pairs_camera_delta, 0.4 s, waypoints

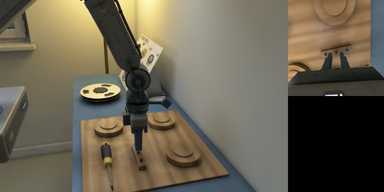R -18 152 793, 0 92 40, 11 40 -91, 24. Base. Camera 1320, 0 -92 -40

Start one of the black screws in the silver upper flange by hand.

position x=+0 y=+18 z=+8 | base forward=+0 left=+0 turn_left=+0.0
